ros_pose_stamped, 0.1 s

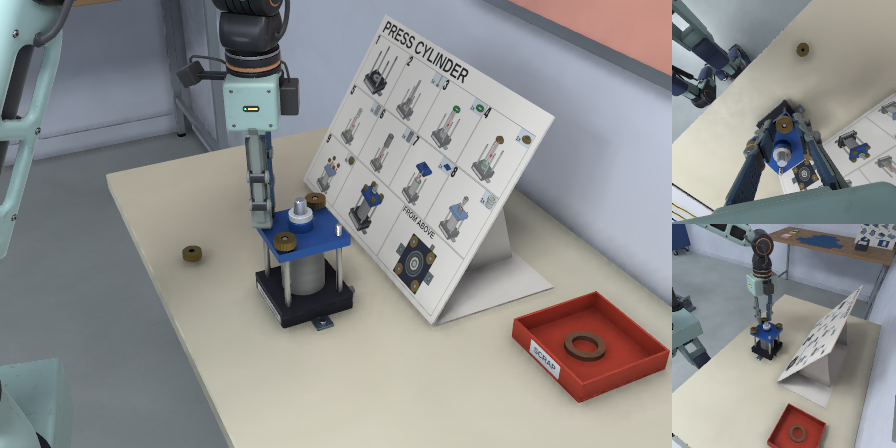R 350 328 940, 0 0 -100, 23 97 0, 34. Base. Camera 256 -566 1474, 17 83 -54, 98 -21 -1
pose: {position: {x: 0.3503, y: 0.3282, z: 0.9402}, orientation: {x: -0.117, y: -0.993, z: 0.000, w: 0.000}}
gripper: {position: 0.0337}
base: {forward: 0.0000, left: 0.0000, turn_left: 0.000}

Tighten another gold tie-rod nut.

pose: {position: {x: 0.3503, y: 0.3282, z: 0.9402}, orientation: {x: 0.140, y: -0.990, z: 0.000, w: 0.000}}
gripper: {position: 0.0338}
base: {forward: 0.0000, left: 0.0002, turn_left: 0.000}
